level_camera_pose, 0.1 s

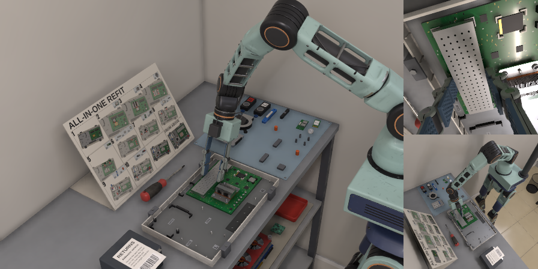R 3 1034 1191, -20 94 -28, 83 1 -56, 45. Base. Camera 1077, -2 60 80, 100 3 0
R501759548480594472583501444045 B500500500

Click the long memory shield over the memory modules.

R501762548481594472583500444033
